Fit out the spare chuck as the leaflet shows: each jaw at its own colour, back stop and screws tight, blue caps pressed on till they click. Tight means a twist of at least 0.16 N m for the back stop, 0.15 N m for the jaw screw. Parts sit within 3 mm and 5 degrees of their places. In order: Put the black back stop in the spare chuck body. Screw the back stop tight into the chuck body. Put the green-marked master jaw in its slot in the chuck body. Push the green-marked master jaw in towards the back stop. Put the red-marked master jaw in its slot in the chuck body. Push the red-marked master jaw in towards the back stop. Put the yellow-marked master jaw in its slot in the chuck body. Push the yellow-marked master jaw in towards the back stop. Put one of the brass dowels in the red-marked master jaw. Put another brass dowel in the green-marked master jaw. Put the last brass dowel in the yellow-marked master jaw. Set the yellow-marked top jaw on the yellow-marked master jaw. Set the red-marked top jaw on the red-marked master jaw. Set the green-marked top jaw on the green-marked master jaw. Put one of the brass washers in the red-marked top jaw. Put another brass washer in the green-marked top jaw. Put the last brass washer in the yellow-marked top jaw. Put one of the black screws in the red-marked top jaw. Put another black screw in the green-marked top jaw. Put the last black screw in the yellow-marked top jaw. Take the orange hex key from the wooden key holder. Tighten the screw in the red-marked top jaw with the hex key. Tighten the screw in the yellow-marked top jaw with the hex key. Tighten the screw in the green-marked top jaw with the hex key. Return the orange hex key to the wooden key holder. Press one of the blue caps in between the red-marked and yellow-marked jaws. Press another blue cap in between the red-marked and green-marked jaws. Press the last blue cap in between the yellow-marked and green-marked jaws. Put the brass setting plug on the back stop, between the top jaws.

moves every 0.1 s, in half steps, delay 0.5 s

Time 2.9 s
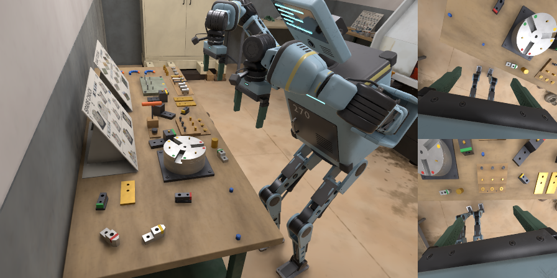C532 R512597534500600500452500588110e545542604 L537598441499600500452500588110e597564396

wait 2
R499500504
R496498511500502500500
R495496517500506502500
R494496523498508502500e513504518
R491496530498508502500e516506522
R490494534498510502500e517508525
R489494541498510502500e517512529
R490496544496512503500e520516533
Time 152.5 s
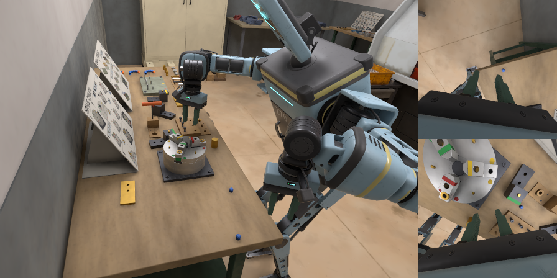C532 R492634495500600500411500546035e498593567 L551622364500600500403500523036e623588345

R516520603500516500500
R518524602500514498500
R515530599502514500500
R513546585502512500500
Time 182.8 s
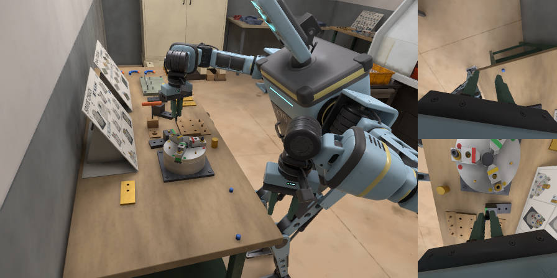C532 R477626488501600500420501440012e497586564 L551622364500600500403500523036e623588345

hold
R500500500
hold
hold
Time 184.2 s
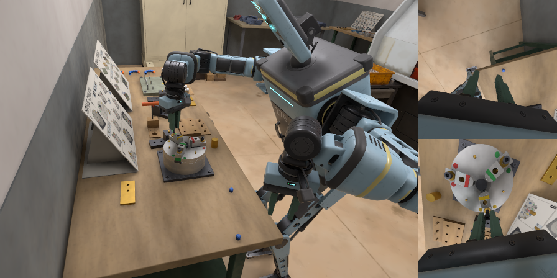C532 R476632476500600500431500428012e496589549 L551622364500600500403500523036e623588345

R500508500
hold
hold
R500500500500500500510
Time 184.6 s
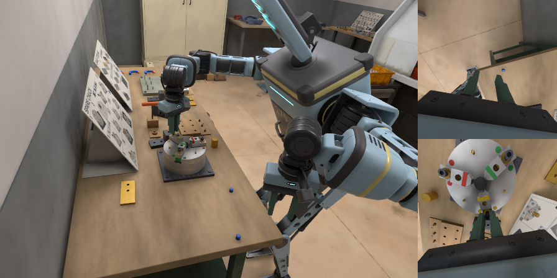C532 R476636476500600500431500428012e496590550 L551622364500600500403500523036e623588345

hold
hold
hold
hold
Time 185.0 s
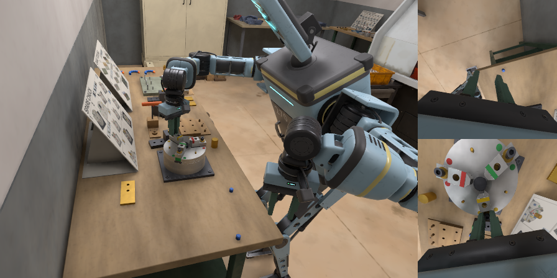C532 R476638476500600500431500428012e496591550 L551622364500600500403500523036e623588345

hold
R498482502
R494464509500502500500
R480460536500510500500
R465470567500518498500
R453482590500524500500e506488570
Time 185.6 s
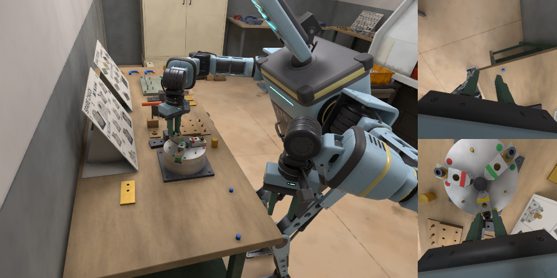C532 R476638476500600500431500428022e496591550 L551622364500600500403500523036e623588345

R446490599500526500540
R447496601500526500540
R446498599502526500540
R446498599502526500540
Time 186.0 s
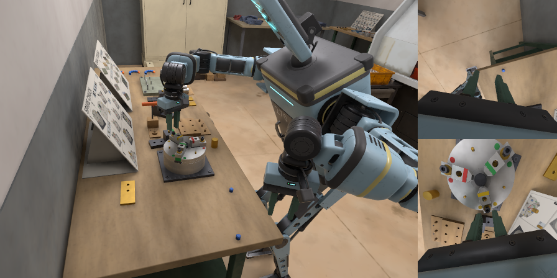C532 R474632479500600500429500430022e496588552 L551622364500600500403500523036e623588345

R447498601500526500540e516496554
R448498598500526500540e517492548
R451496592500524500531
R460496572502520500500
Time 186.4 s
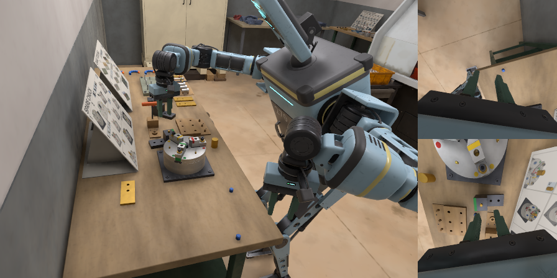C532 R464629500500600499417500444036e498587567 L551622364500600500403500523036e623588345

R473502552502514500500
R486500527500508502500
hold
hold
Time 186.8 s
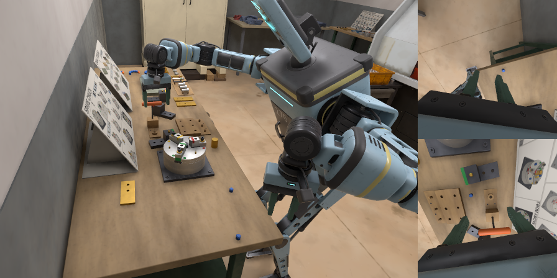C532 R452629521500600500408500461093e501587579 L551622364500600500403500523036e623588345

hold
hold
hold
hold
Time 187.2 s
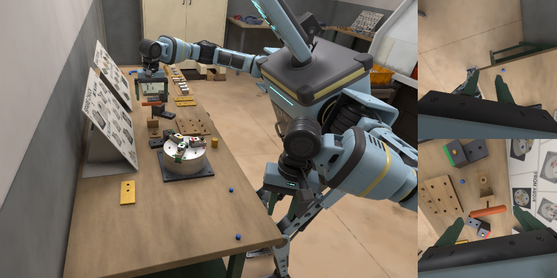C532 R446628533500600500404500472109e503587583 L551622364500600500403500523036e623588345

R498512498
R498526498
R498536498
R500536500
R500530500
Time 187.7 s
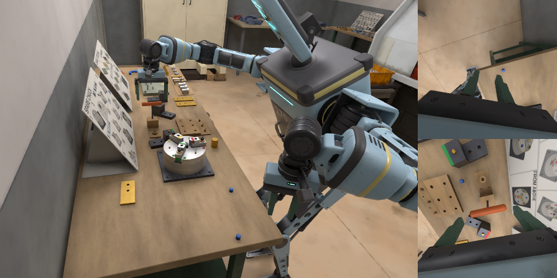C532 R446628533500600500404500472109e503587583 L551622364500600500403500523036e623588345

R500520500
R500510500
hold
hold
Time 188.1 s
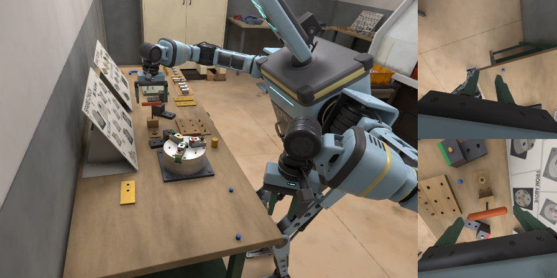C532 R446632533500600500404500472109e503589583 L551622364500600500403500523036e623588345

R500500500500500500460
R500500500500500500460
R500500500500500500460
R500500500500500500460
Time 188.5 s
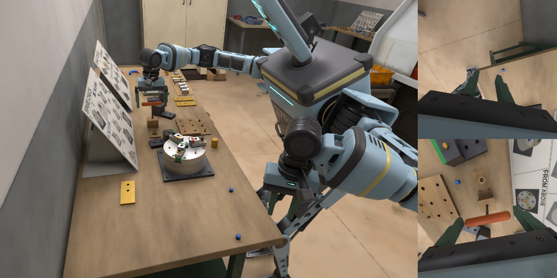C532 R446638533500600500404500472109e503592583 L551622364500600500403500523036e623588345

R500500500500500500490
R500500500500500500490
R500500500500500500490
hold
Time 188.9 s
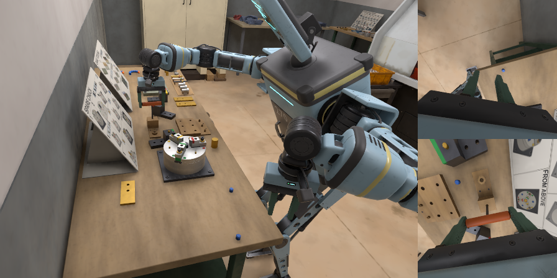C532 R446638533500600500404500472090e503592583 L551622364500600500403500523036e623588345

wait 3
R500478500
R500454500
R500438498
R504438497500496500500e497466492
R512430486500484500500
R527426471500468498500
R546432447500444500500
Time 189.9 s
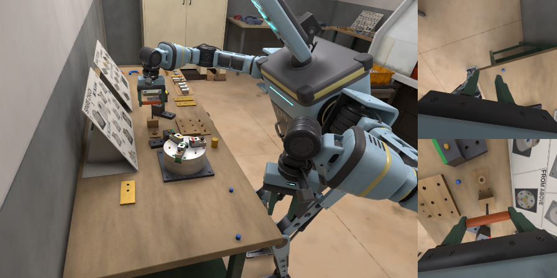C532 R446635533500600500404500472089e503591583 L551622364500600500403500523036e623588345

R563452430502424500500e497470482
R572466422502414500500e498466480 Le502492502
R575476418500410498500e498470476
R577484417500408498500e497470470
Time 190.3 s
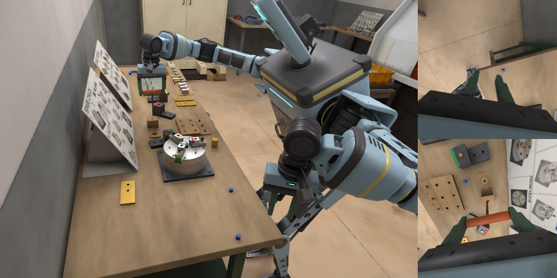C532 R448620531500600500407500464089e503585582 L551622364500600500403500523036e623589345

R575478418500408498500e495470462
R575476418500410498500e492480453
R575480418500410498500e493478446
R575480418500408500500e499466445
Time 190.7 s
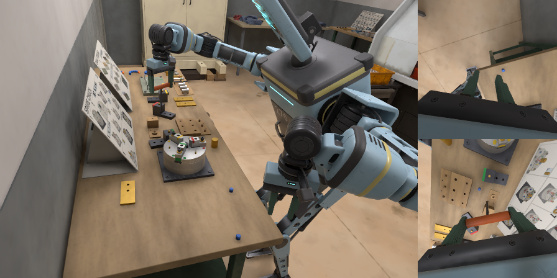C532 R461611516499600500441500419089e502578578 L551622364500600500403500523036e623587345

R575478418500408500500e497476440
R577480417500410500500e496488430
R575484420500412498500e497492427
R568490425500418498500e500496431
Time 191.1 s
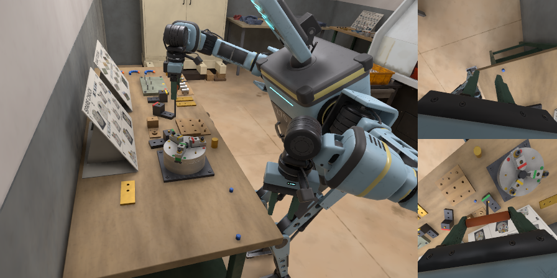C532 R477606498500600500505500400089e501572569 L551622364500600500403500523036e623588345

R558498437500428500500e502500441
R536512461498456500500
R514518485
R500516500
